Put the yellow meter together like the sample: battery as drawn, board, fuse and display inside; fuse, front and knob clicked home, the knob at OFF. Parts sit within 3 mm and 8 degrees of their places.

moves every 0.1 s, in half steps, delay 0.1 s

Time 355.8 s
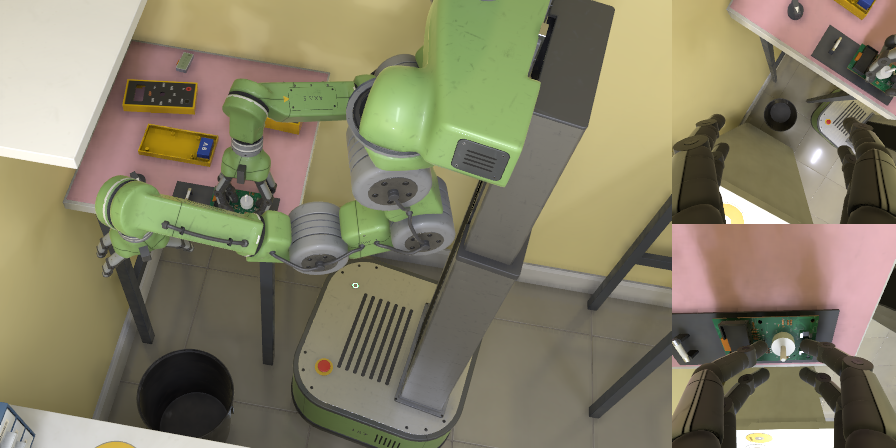C558 R474834463496597476599500484032t518476646i518524647m482524646r482476647e550783501 L434807420493597525593497536126t518574647i518426647m482426647r482574647e509775410

Rt500504500i500495500m500496500r500505500
Rt500504500i500495500m500496500r500505500
Rt500504500m500496500
Rt500507498i500489496m500490497r500511496
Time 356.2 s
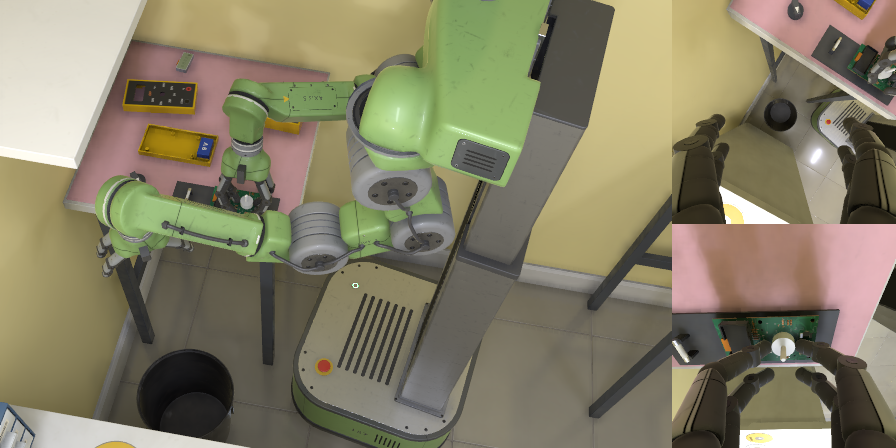C558 R474834463496597476599500484024t518480647i518520647m482520646r482482647e550783501 L434807420493597525593497536126t518574647i518426647m482426647r482574647e509775410

Rt500522490i500468484m500470485r500531484
Rt500533481i500454469m500458472r500543470
Rt500527485i500461477m500472483r500528482
Rt500525489i500465482m500480490r500520489
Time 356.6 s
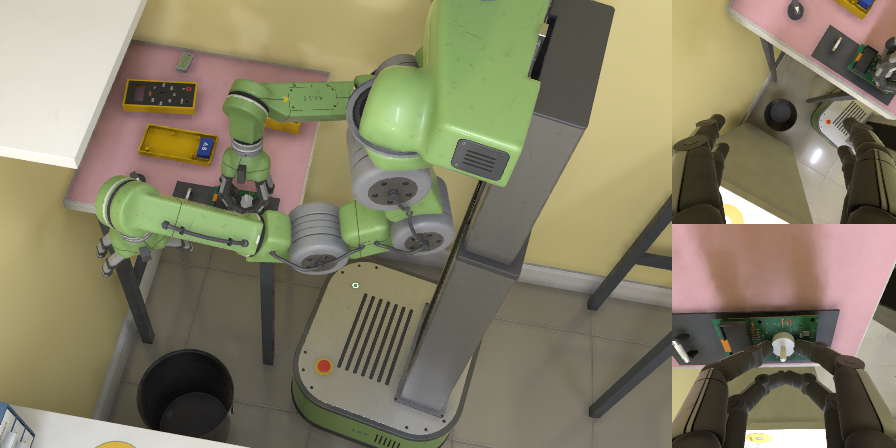C558 R474834463496597476599500484019t518483645i518517646m482506640r482497640e550783501 L434807420493597525593497536126t518574647i518426647m482426647r482574647e509775410

Rt501521491i500469485m500484493r500516492
Rt501519492i500471487m500486494r500514494
R502496501t500516494i500476490m500490496r500509496
R501476502t500514495i500479492m500493497r500507497
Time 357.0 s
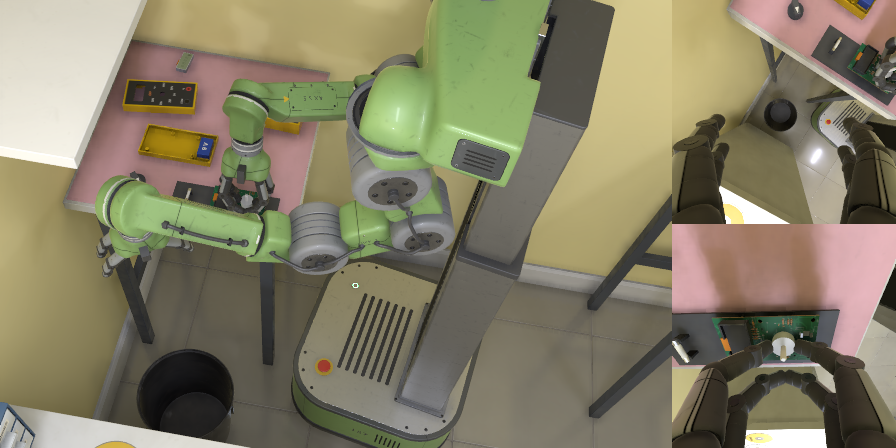C558 R474834463496597476599500484020t519482646i518518646m482507642r482496642e550783501 L434807420493597525593497536126t518574647i518426647m482426647r482574647e509775410

R496454507t500512496i500482493m500496498r500504498
R478448525t500511496i500485495m500498499r500502499
R458458544t500509497i500487496m500500501r500500501
R441476560t500508498i500489497m500501501r500499501
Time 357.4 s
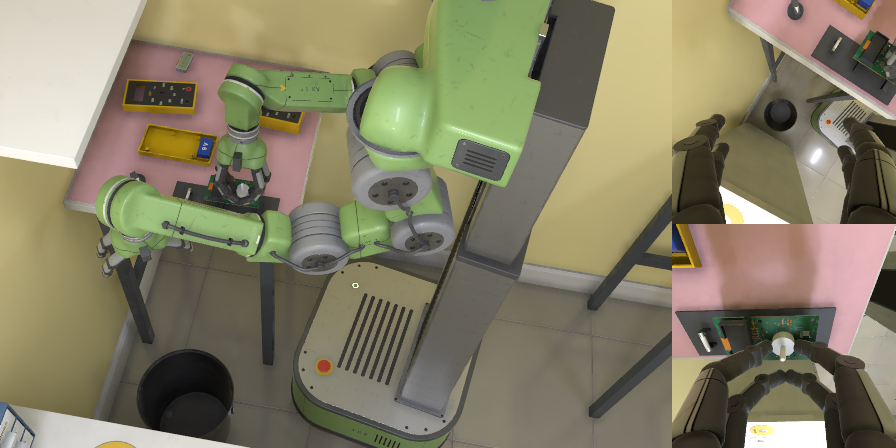C558 R470826467496597476599500484021t518481646i518518646m482508643r482495642e546779501 L434807420493597525593497536126t518574647i518426647m482426647r482574647e509775410

R429488571t500507498i500490497m500502501r500498501
R426498574t500506498i500492498m500503501r500497501
R425498576502502501500t500505498i500493498m500504501r500495501
R426500574t500504499i500495499m500505502r500495502
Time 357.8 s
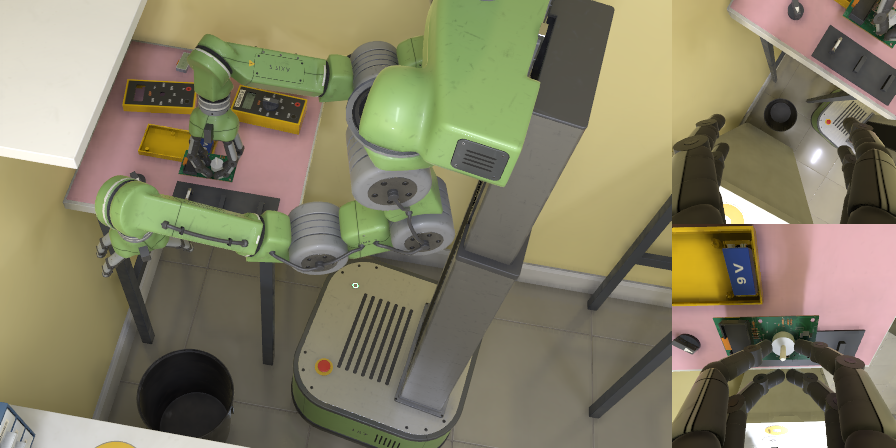C558 R455824482497597475599499484022t518481647i518519647m482511644r482492644e533775503 L433808420493597525593497536126t518574647i518426647m482426647r482574647e509775410

R426498574t500503499i500495499m500505502r500495502
R428502573t500504499m500503501r500498501
R434506568m500501500
R455522547
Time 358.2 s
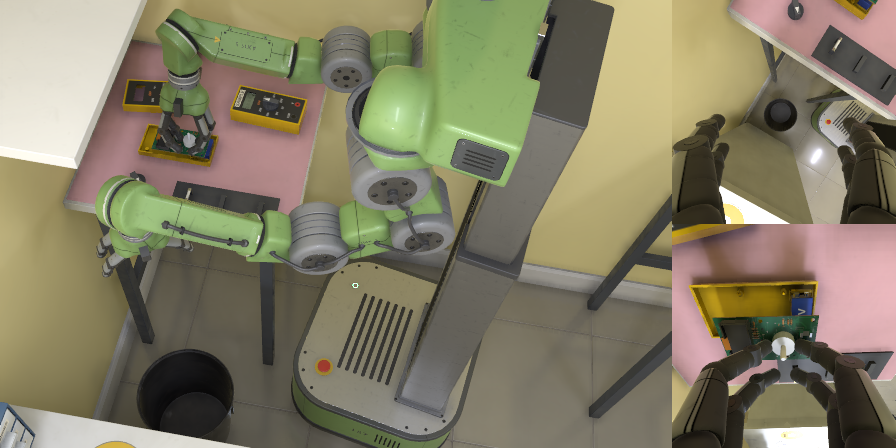C558 R440825497497597476599499484022t518481647i518519647m482515646r482488645e519771508 L434807420493597525593497536126t518574647i518426647m482426647r482574647e509775410

R478534525
R496528507i501495498m500501500r500499500
Ri501495498
Ri501495498
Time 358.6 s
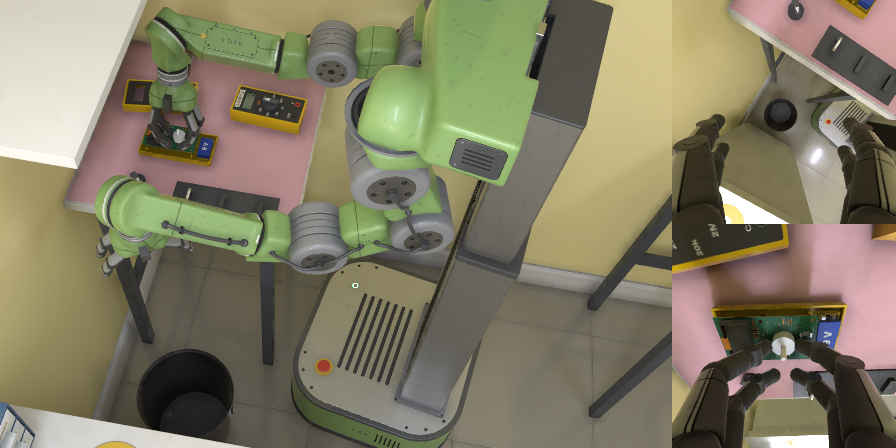C558 R436830500496597476599500484022t518481647i518519647m482515645r482487645e516772509 L434807420493597525593497536126t518574647i518426647m482426647r482574647e509775410

Rt500505498i501493498m500498499r500502499
R502500501499500502500t500507497i501489497m500495498r500505498
R502504499499500504500t500508497i501489496m500494498r500506498
R504510499497500503500t500509497i501487496m500494498r500506498
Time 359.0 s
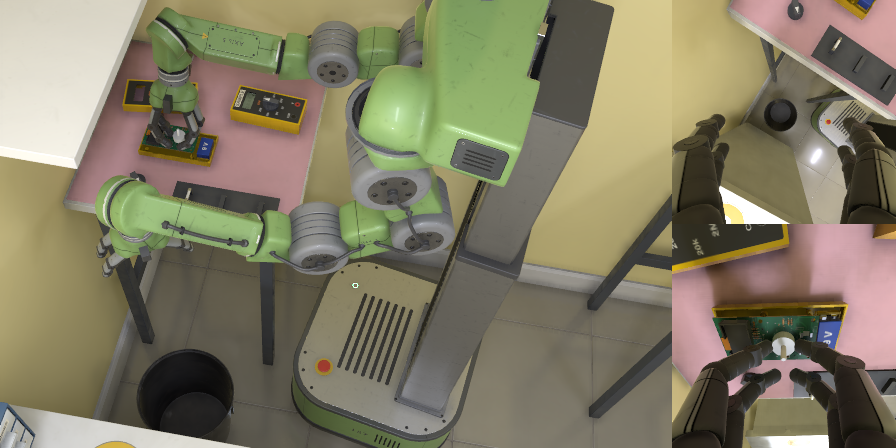C558 R436830500495597476599501483021t518481646i518519647m482512644r482491644e516772509 L434808420493597525593497536126t518574647i518426647m482426647r482574647e509775410

R504514499i501486495m500495498r500505498
R504514501499498502500i501487496m500498499r500502499
R502512501t500507498i501490497m500501501r500499501
R502512501t500506498i501492497m500503501r500497501
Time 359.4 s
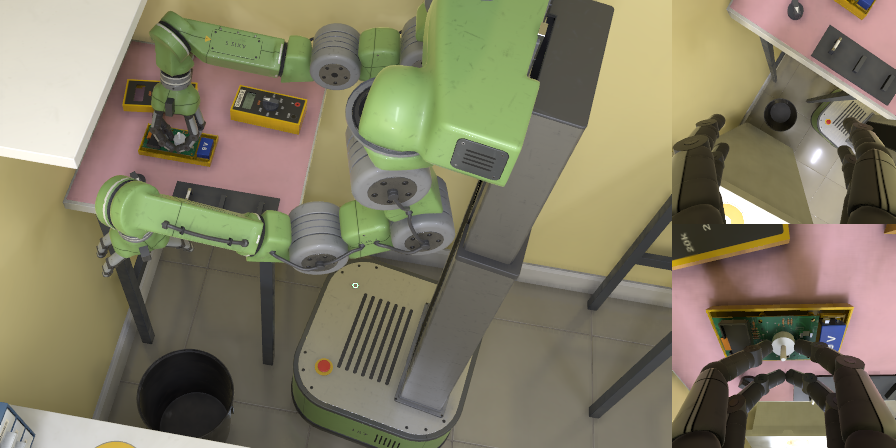C558 R437833500494597475599502484021t518481646i518518647m482509643r482494643e517774509 L434807420493597525593497536126t518574647i518426647m482426647r482574647e509775410

R502506501t500505499i501493498m500504502r500496502
Rt500504499i501494499m500505502r500495502
Ri501495499
Rt500504499i501496499m500503501r500496501
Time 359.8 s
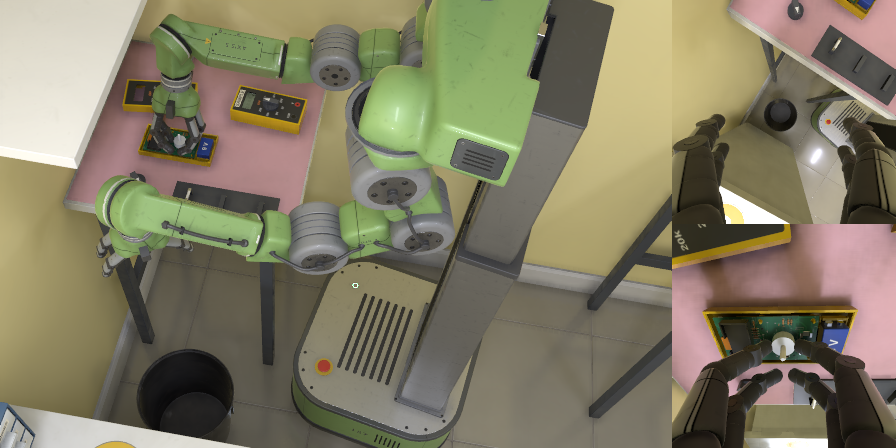C558 R436834500494597475599502484022t518481647i518519647m482513645r482489645e517774509 L434807420493597525593497536126t518574647i518426647m482426647r482574647e509775410

Rt500503499i501497499r500498500
Rt500501500i500499500m500499500r500501500
Rt500499500i500501500
Ri500501500m500500499r500501500
Rt500498500i500502500m500502500r500498500
Rt500497500i500503500m500503500r500497500
Rt500495500i500506500m500507501r500492500
Rt500497500i500507500m500508501r500490501
